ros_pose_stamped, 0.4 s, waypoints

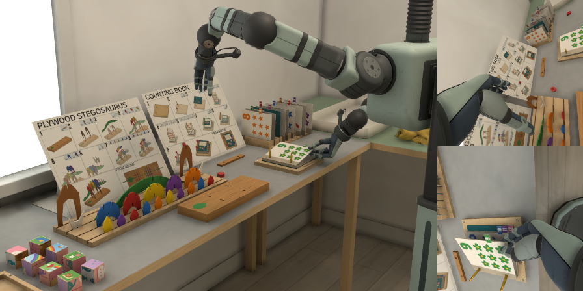R 496 -71 54, 71 67 -22, -2 -29 -96, 1, tips 12 32 104, 21 46 106, 5 46 105, -9 36 47. L 530 372 325, 0 1 -100, -91 41 1, 81, tips 13 10 103, 18 -89 104, 3 -89 105, -11 -90 102. Base. Camera -914 1408 694, 76 -57 -30, -60 -80 0
right_pose: {position: {x: 0.4965, y: -0.0705, z: 0.0540}, orientation: {x: -0.745, y: 0.239, z: -0.304, w: 0.544}}
right_gripper: {position: 0.0014}
right_thumb: {thumb_x: 0.0125, thumb_y: 0.0319, thumb_z: 0.1044}
right_index: {index_x: 0.0205, index_y: 0.0457, index_z: 0.1059}
right_middle: {middle_x: 0.0049, middle_y: 0.0461, middle_z: 0.1049}
right_ring: {ring_x: -0.0090, ring_y: 0.0355, ring_z: 0.0474}
left_pose: {position: {x: 0.5300, y: 0.3720, z: 0.3249}, orientation: {x: 0.544, y: -0.839, z: -0.003, w: 0.001}}
left_gripper: {position: 0.0806}
left_thumb: {thumb_x: 0.0126, thumb_y: 0.0103, thumb_z: 0.1033}
left_index: {index_x: 0.0177, index_y: -0.0890, index_z: 0.1043}
left_middle: {middle_x: 0.0034, middle_y: -0.0895, middle_z: 0.1053}
left_ring: {ring_x: -0.0106, ring_y: -0.0901, ring_z: 0.1021}
base: {forward: 0.0000, left: 0.0000, turn_left: 0.000}

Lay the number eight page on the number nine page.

right_pose: {position: {x: 0.4951, y: -0.0789, z: 0.0461}, orientation: {x: -0.793, y: 0.291, z: -0.250, w: 0.474}}
right_gripper: {position: 0.0066}
right_thumb: {thumb_x: 0.0125, thumb_y: 0.0294, thumb_z: 0.1044}
right_index: {index_x: 0.0205, index_y: 0.0478, index_z: 0.1058}
right_middle: {middle_x: 0.0049, middle_y: 0.0483, middle_z: 0.1049}
right_ring: {ring_x: -0.0091, ring_y: 0.0356, ring_z: 0.0474}
left_pose: {position: {x: 0.5305, y: 0.3726, z: 0.3248}, orientation: {x: 0.544, y: -0.839, z: -0.004, w: 0.000}}
base: {forward: 0.0001, left: -0.0001, turn_left: 0.000}
